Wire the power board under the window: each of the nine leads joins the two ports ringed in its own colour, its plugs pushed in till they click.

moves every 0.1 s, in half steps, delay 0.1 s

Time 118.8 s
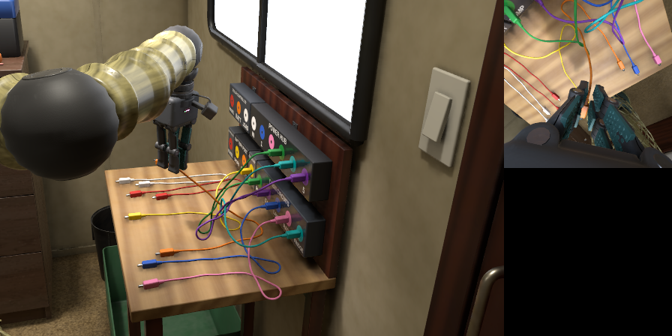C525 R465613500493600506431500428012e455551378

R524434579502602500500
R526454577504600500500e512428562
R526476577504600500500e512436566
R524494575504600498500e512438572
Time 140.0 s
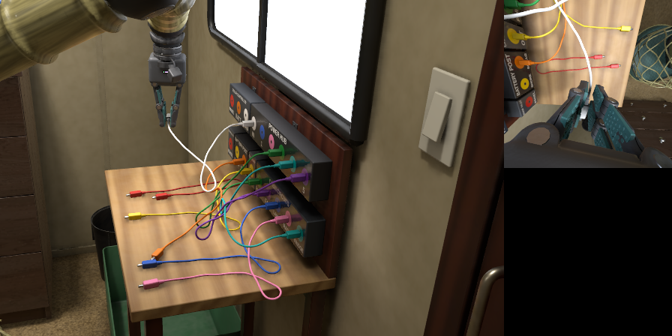C525 R459607546500600507401499513012e464520427

R576470500500612498500e480464505
R580492500500610496500e485468518
R578512502500598496500e491476528
R572520504500584498500e495484532
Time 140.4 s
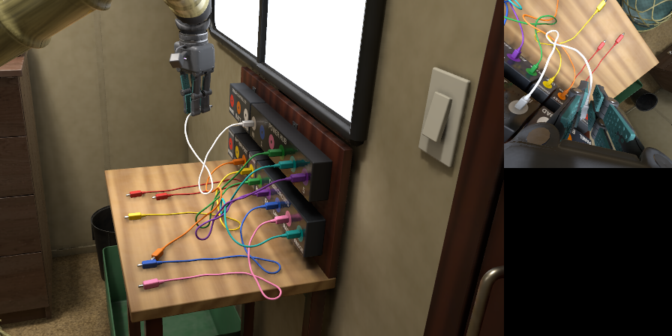C525 R475604546505600505439500580012e461513429

R562522506500560498500e501494530
R548516507500536498500e503500526
R528510507500518498500e503500518
R512504504e502500508
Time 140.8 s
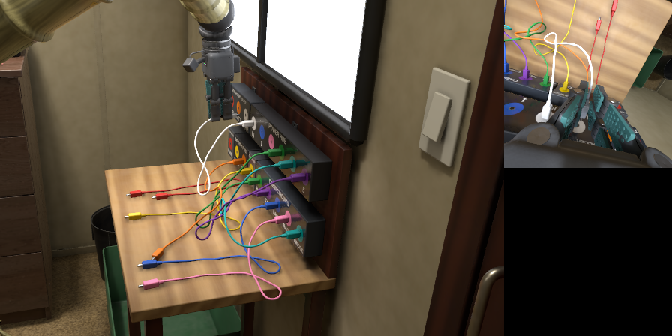C525 R486608547507600502468500595012e461513434

R504500502e502500504
Re500502502
hold
hold
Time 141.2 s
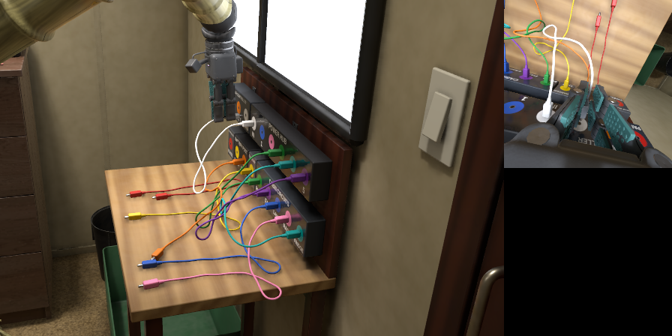C525 R487608548507600502468500595012e461513435

hold
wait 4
R500498502
R502496502
R504496502
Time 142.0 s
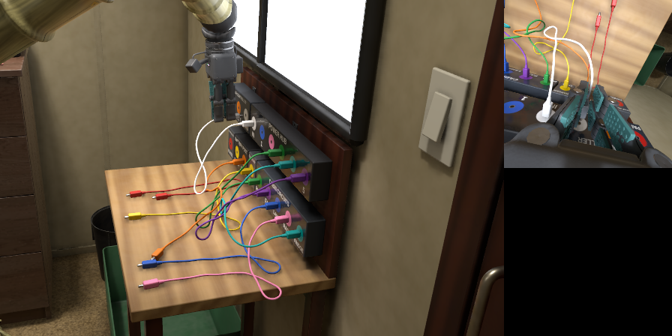C525 R487608548507600502468500595012e461513435

R506496500
R506498502
R508498504
R510500504
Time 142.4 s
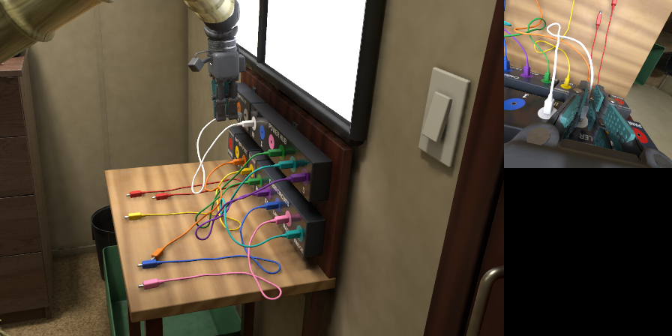C525 R488607548507600502468500595012e461513435

R510500504
R512500504500500498500
R514500506
R516500506
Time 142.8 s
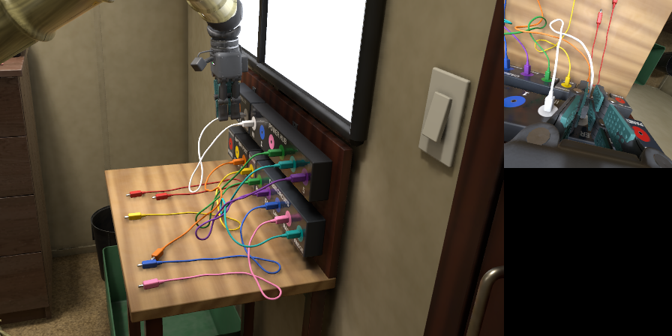C525 R489607548507600502468501595012e461513437

R520500507
R522500509
R518500507
R520500507
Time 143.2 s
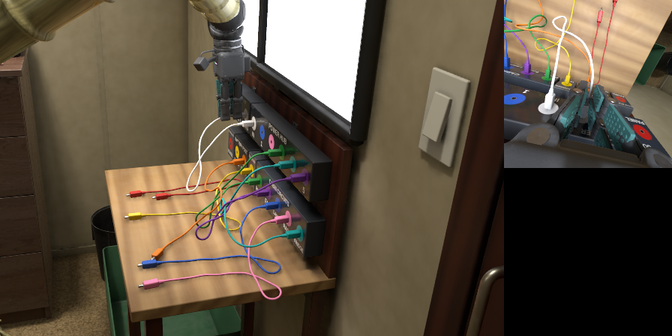C525 R491607549506600501468501595012e462513437

R502502502500500500500
R502502502502500498500
hold
hold
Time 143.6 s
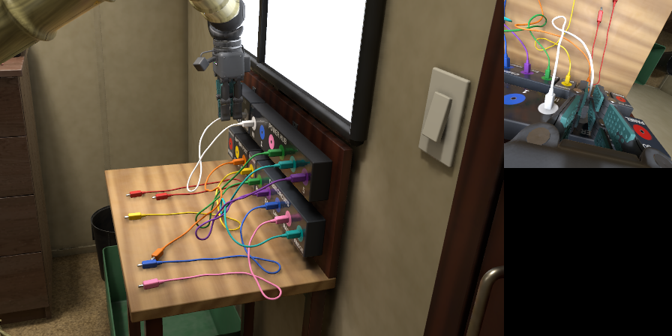C525 R491607549506600502468500595012e461513437

hold
R504500502
R500500500500500500500
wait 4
R500500502500500500514
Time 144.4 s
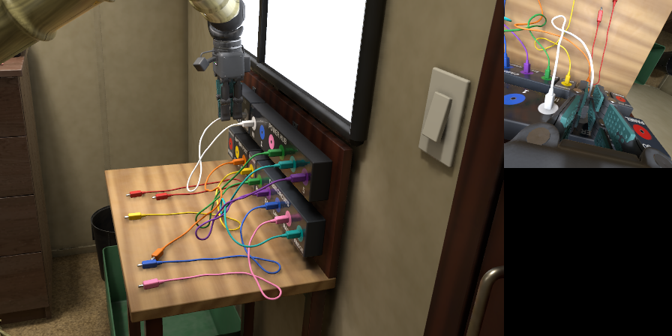C525 R491607549506600502468500595012e461513437

hold
hold
hold
R496496498
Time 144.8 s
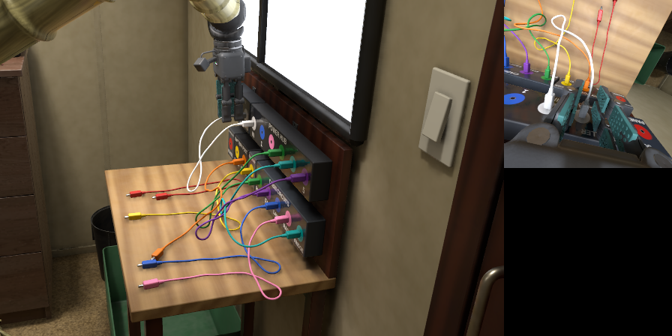C525 R491607549506600502468500595026e461513437

R490492498500500498500
R478488493500496498500
R460480487500488498500
R447476480500472498500e491496462
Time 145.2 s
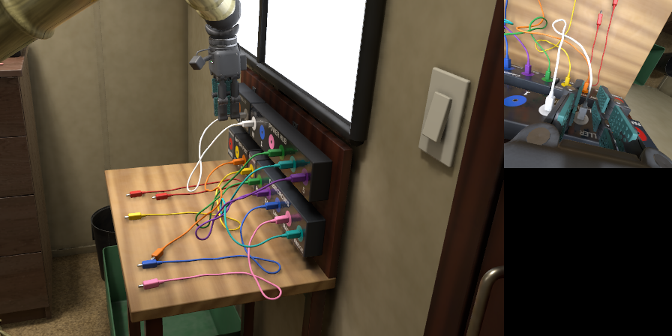C525 R486605547507600502464500593026e460511434

R441478478500452500500e497508454
R443488478500430502500e503520454
R445496480498412502500e507528454
R447500478498400500500e511536456
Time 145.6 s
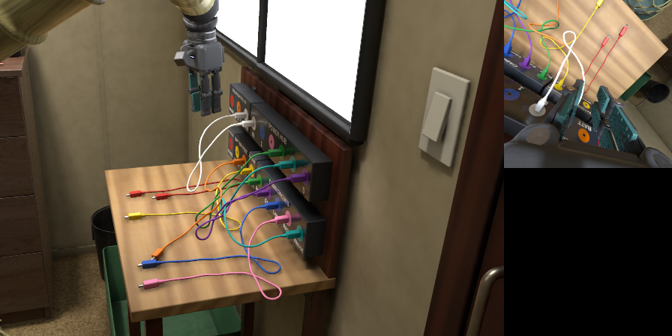C525 R474602543506600506424501566026e460514424

R447500478498396500500e511538458
R447500478498394500500e511538462
R447502478498396502500e511536468
R447502480498396502500e511532472
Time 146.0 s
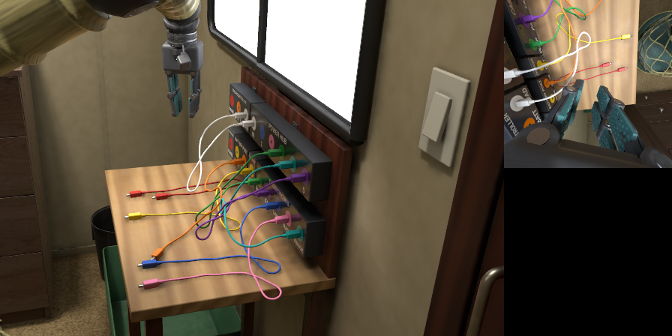C525 R462602538501600507400502494026e462522416

R447500478498394502500e509530478
R447504478500394502500e509530482
R447516478500394502500e510530488
R447532478498394500500e514534494
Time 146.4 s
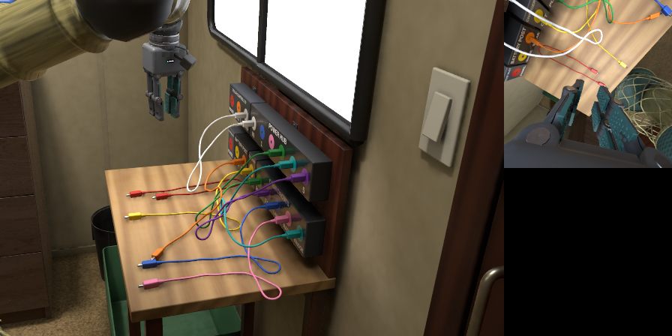C525 R451604533496600506434502425026e464528412

R447554478498394500500
R453572481498396502500
R462586483498400502500
R480596489498412502500e525546519
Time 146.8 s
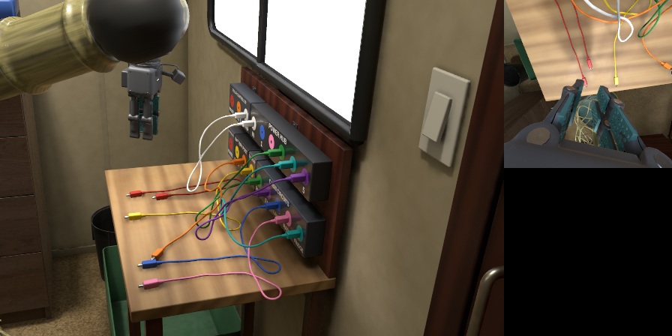C525 R441618529494600500504500400026e468536414

R506600498500428502500
R532596509500450500500
R553586518500472500500
R561570522500488500500e517536525
